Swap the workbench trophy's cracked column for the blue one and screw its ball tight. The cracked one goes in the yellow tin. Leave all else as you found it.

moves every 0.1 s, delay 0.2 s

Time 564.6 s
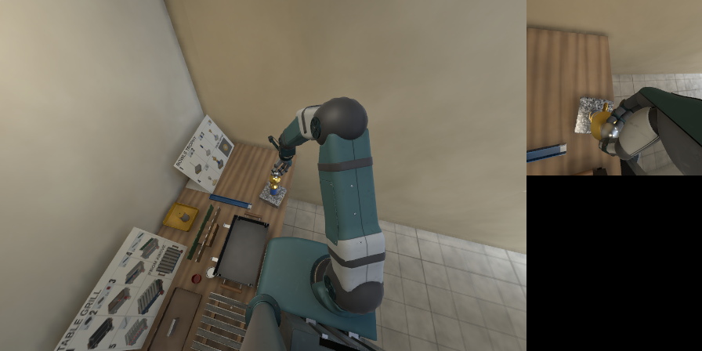C558 R515687373442580483576560523024t515527624i521566625m504566625e535557318

R500500494500554500500
R499500495499552500500
R498500495499545500500
R498500497500535500500
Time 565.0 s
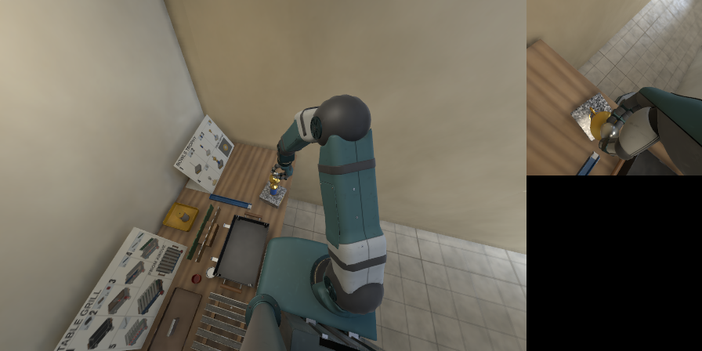C558 R515686372447580529571561463024t515527624i521566625m504566625e533555315

R499500498500521500500
hold
hold
hold
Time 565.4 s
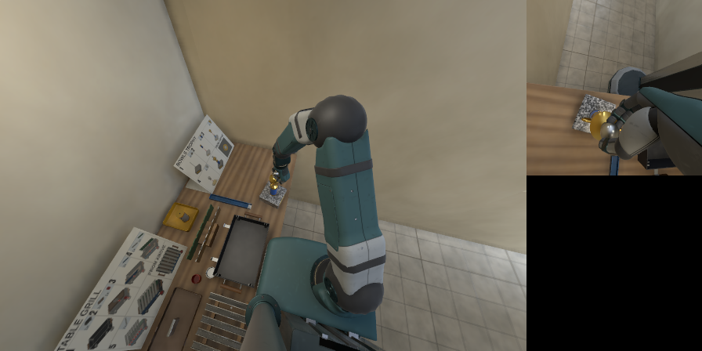C558 R515687372463580548549561437024t515527624i521566625m504566625e531555314

Rt502510498i499495499m500496499
R501500500500499500500t499500500i500499500m500499500
R501500500500498500500t500498500i500502500m500502500
R501500500500496500500t500496500i500504500m500504500
R501500502500486500500t500495500i500506500m500507500
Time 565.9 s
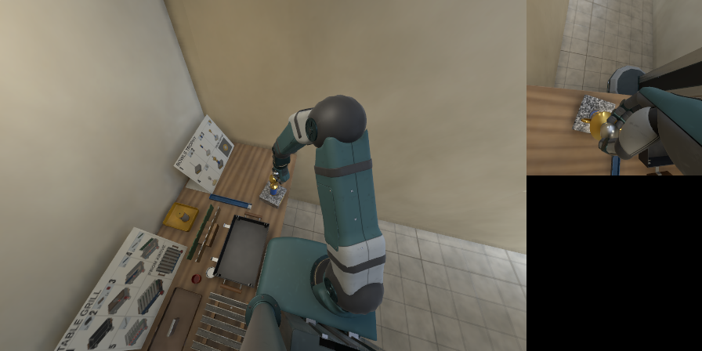C558 R515687372463580547550560438026t515525625i521567625m504566626e531554314

R502500503500474500500m500506500
R502500504500461500500t500498500
R502500505500452500500m500501500
R501500506500447500500
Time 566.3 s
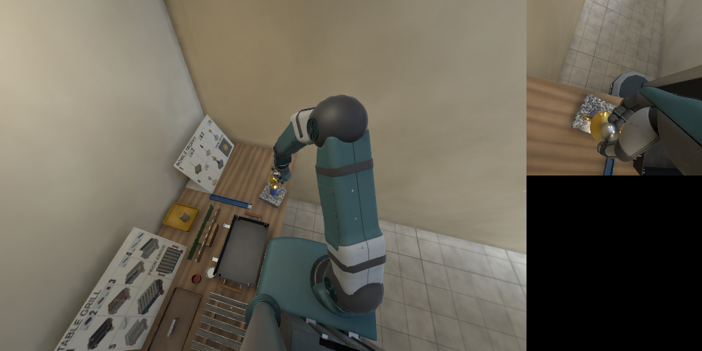C558 R515687372452580536564560452037t515521625i521572625m504573626e533555315

R500499506500445500500
R499499506500444500500
R498500506500444500500
R496500506500443500500
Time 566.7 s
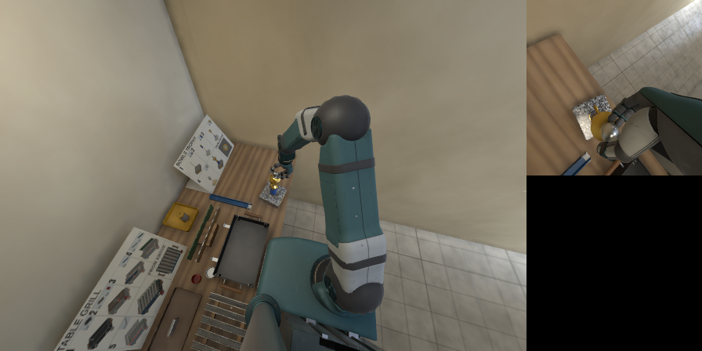C558 R515686373440580493579560509037t515521624i521573625m504573626e535557318

R495500504500442500500
R494500503500441500500
R494500502500441500500
R493500501500440500500
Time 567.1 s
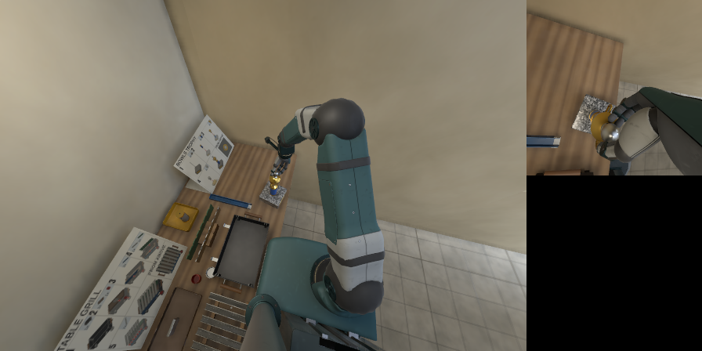C558 R514686373464580452548560564037t515521624i521573625m504573626e534561321

R493500499500439500500
R494500497500438500500
R494499496500438500500
R495499496500438500500
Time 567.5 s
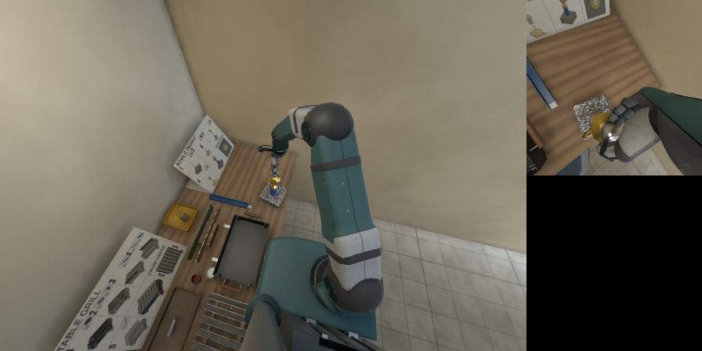C558 R513687373513580441483561578037t515521624i521573625m504573626e530564322

R496500494500438500500
R498500493500438500500
R500500493500439500500
R501500493500440500500
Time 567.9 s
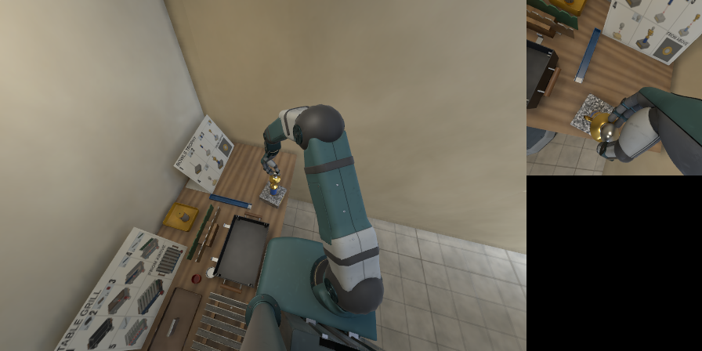C558 R513687372554580472429560536037t515521624i521573625m504573626e526563320

R502500493500440500500
R503500494500441500500
R505500495500442500500
R506500496500443500500
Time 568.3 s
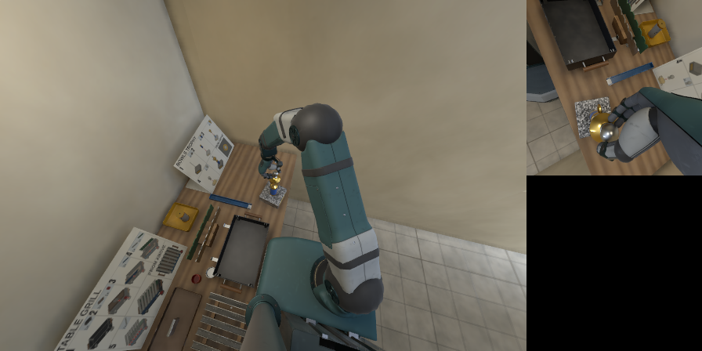C558 R514687371556580523426560470037t515521624i521573625m504573626e525560317

R506499498500445500500
R505500498499452500500
R504500499500463500500
R502500500500479500500
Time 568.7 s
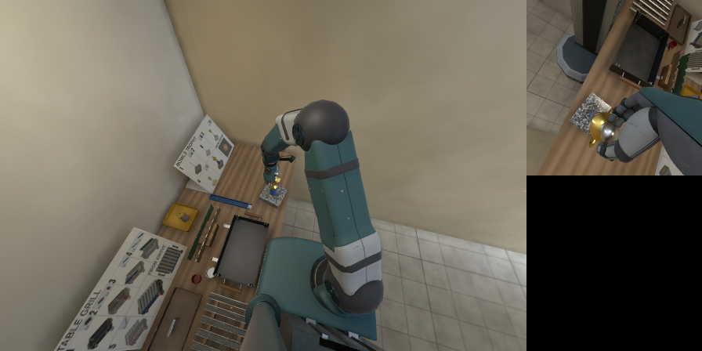C558 R514686371523580556469561427037t515521624i521573625m504573626e526556315

R501500500500492500500
hold
hold
R500499500500501500500t500506500i500495500m500494500
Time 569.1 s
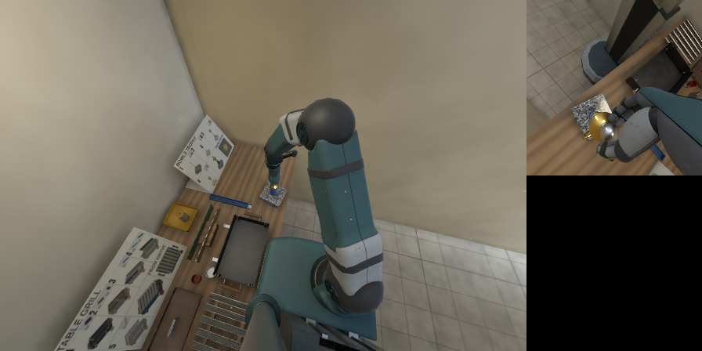C558 R515687371508580560490560421037t515521624i521573625m504573626e527556314

hold
R500500500500501500500m500494500
R500500500500502500500t500502500i500495500m500494500
Rt500499500i500495500m500494500
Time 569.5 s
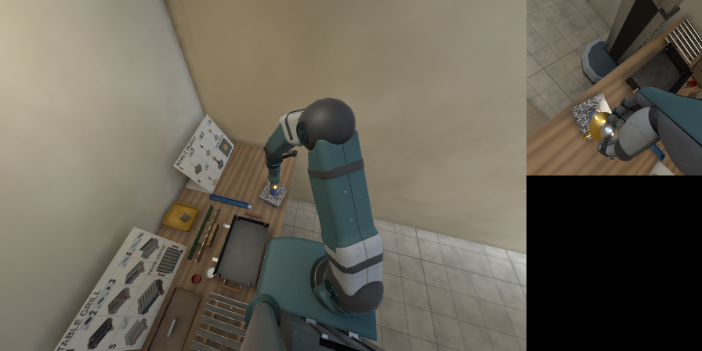C558 R515686371508580560489560421029t515525625i521569625m504568626e527556314

R500500500500502500500m500499500
Rt501507498i500498499m500498498
R500500501500503500500t502517496i499493498m500496498
R499500501500514500500t503524493i499488496m500492497
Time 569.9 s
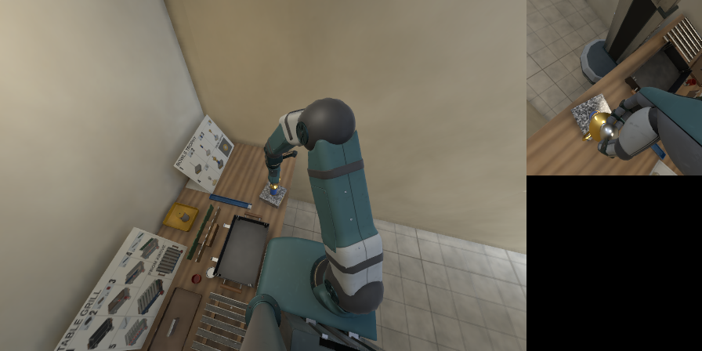C558 R515687371510580560487560421027t515523625i522566626m504566626e527556314

R497500500500527500500t502517496i499490497m500493498
R495500501500541500500
R494500502500551500500
R494500504500556500500t502518495i499489497m501493497
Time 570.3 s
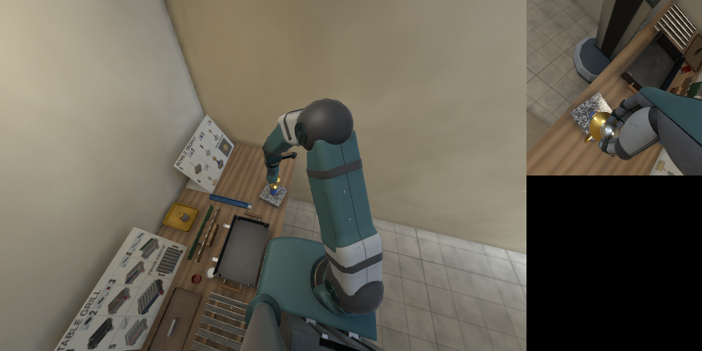C558 R514686371525580555467560427023t515527624i521566625m504565626e526557315

R495500505500557500500t502521494i499488496m501492497
R496500506500558500500t502523493i499486496
R498500507500560500500
R499500507500560500500
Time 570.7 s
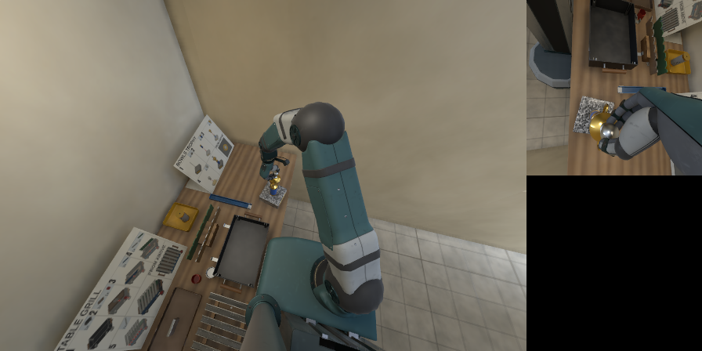C558 R513687372556580521425560472023t515527624i521565625m504565625e525561318

R501500507500561500500
R502500507501561500500
R504500506501562500500
R505500505501562500500
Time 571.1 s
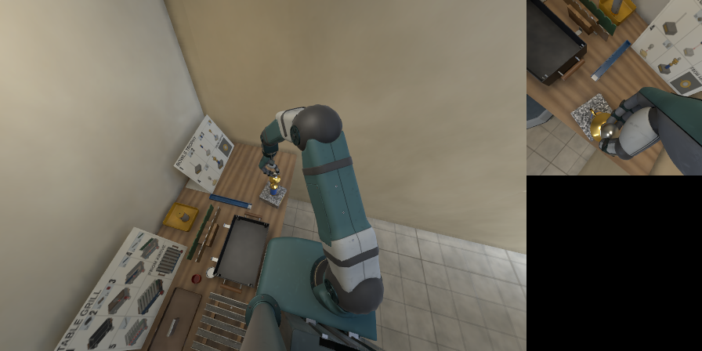C558 R513687372553579470430561538023t514527624i521565625m504565625e527564321

R506500504500562500500
R507500503500561500500
R507500501500561500500
R507500500501561500500
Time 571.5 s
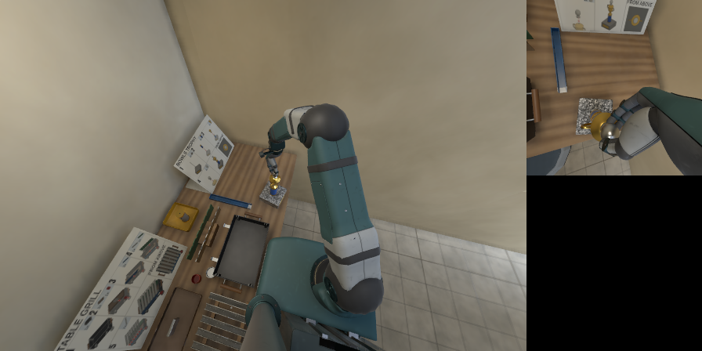C558 R514687373512580440485561578023t514527624i521565625m504565626e532564322

R507500498500560500500
R506500497500559500500
R505500496500558500500
R504500494500557500500
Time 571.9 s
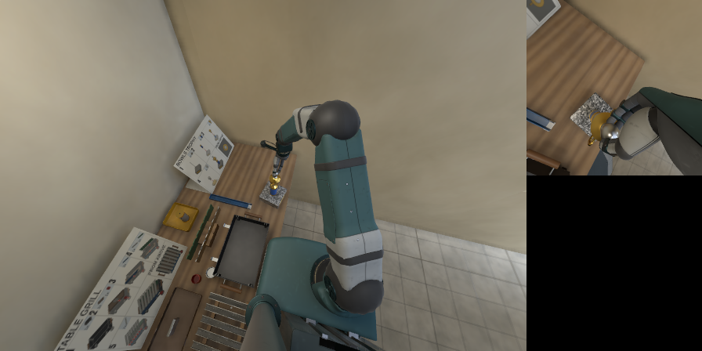C558 R514687374463580453549560563023t514527624i521565625m504565626e535560320

R503500494500557500500
R502500493500556500500t505523493
R500500493500555500500
R499500493499554500500t505519494i499489496m500492497
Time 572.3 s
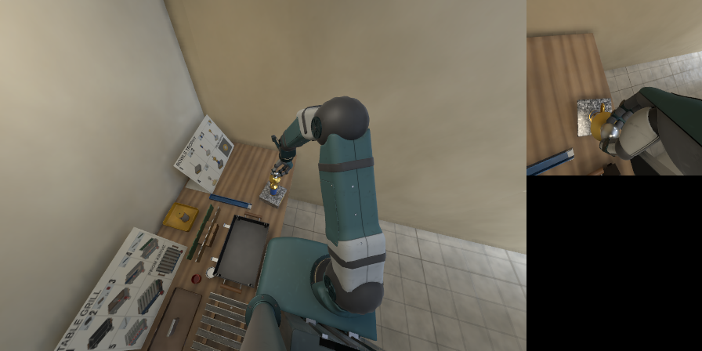C558 R515687373440580495579560507023t513527624i521565625m504565626e535556317

R498500494499552500500t504517495i499490496m500493497
R498500495500545500500t504516496i500491497
R498500496500535500500t505518495i499489497
R498500497499521500500t506520494i499488496m500492497
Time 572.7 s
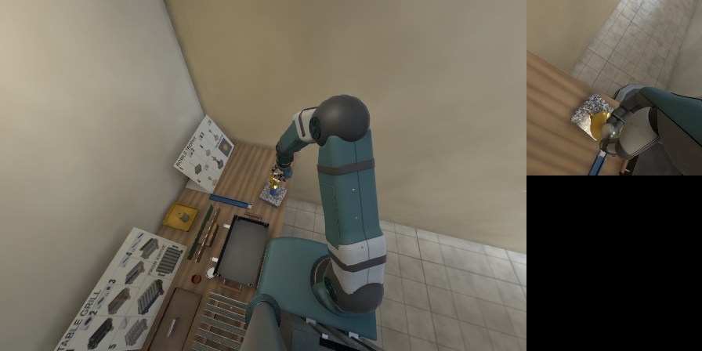C558 R515687372452580537563561452023t513527624i521565625m504566625e532555315

Rt508523493i499487496m500491497
R500500499
hold
Rt506517496i498490497m500493498
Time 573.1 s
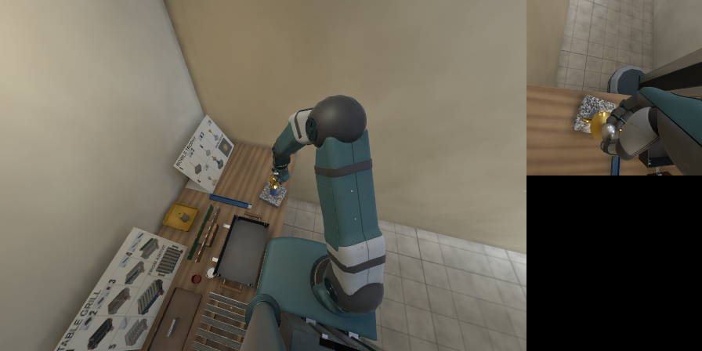C558 R515687372463580548549561437023t512527624i523565625m504566625e531555314

Rt502506499i499497499m500498499
Rt500499500i500501500m500501500
Rt500497500i500503500m500503500
Rt500495500i500505500m500505500
Rt502491500i499510500m500510500
Rt503492500m500508500
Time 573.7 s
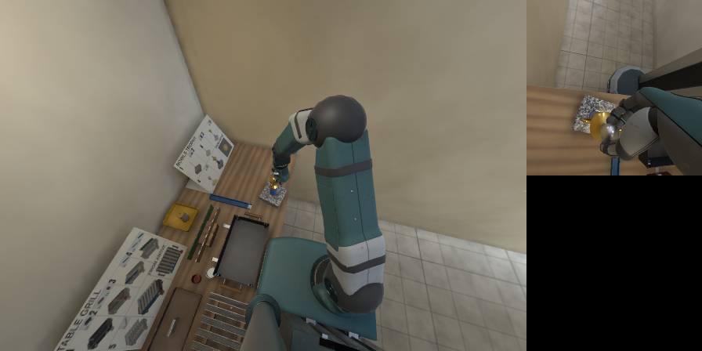C558 R515687372463580548549560437028t511524624i523567625m504567625e531555315

Rt503496500i499505500
hold
R501498499t501496500i500505500m500505500
R503492497t501484500i500517500m500517500
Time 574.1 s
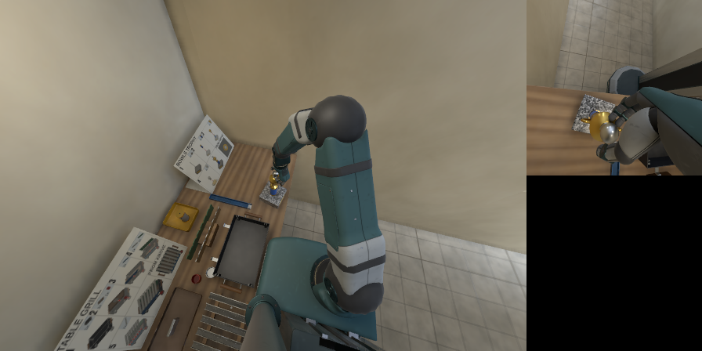C558 R515687372463580547549560437044t514517624i522576625m504576625e531555315

R506484492t501482500i500518500m500517500
R511475483502495501500
R515471475504487501500t500494500
R517475469507478501500
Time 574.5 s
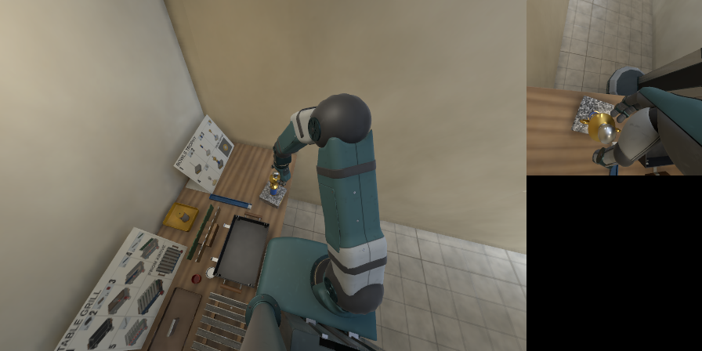C558 R517682369463580547550560438073t515503624i522592626m504591626e534549309

R516482468508473500500
R514488470508472499500
R512491474507474498500
R510493480506480498500
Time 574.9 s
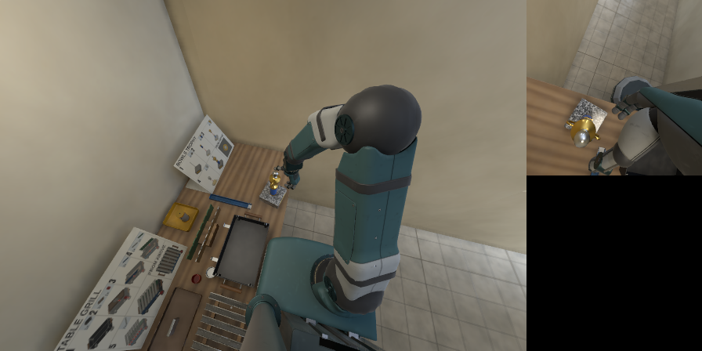C558 R523673357448575541565566462079t515499624i521594625m504594625e539539296

R507495487504487498500
R503498494502494499500
R501500498
hold
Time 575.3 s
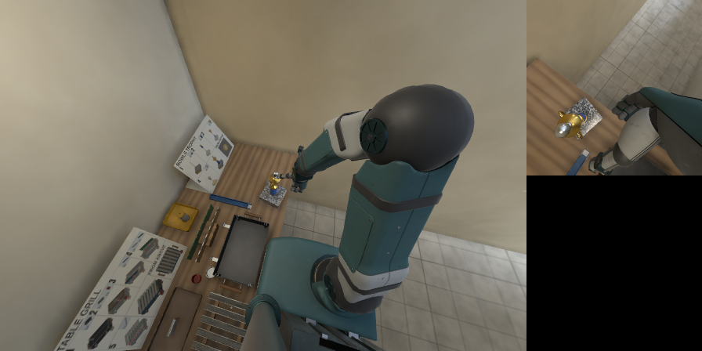C558 R526670349441574533574566485079t515499624i521594625m504594625e542536291

hold
hold
hold
hold
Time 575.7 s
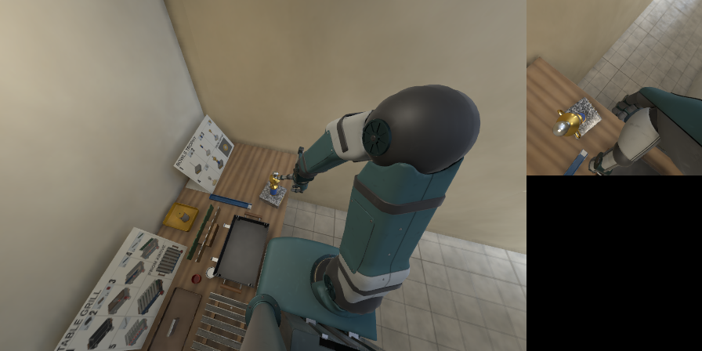C558 R526670349441574533574566486079t515499624i521594625m504594625e542536291

hold
hold
hold
hold
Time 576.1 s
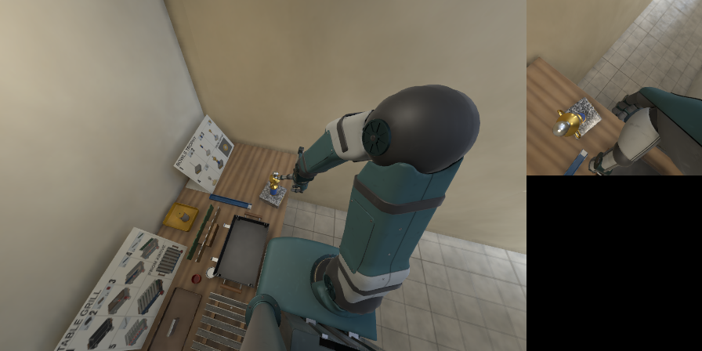C558 R526670349441574533574566486079t515499624i521594625m504594625e542536291

hold
hold
hold
hold
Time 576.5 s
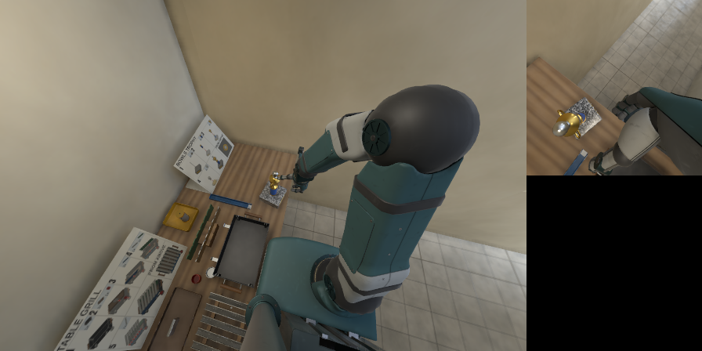C558 R526670349441574533574566486079t515499624i521594625m504594625e542536291

done
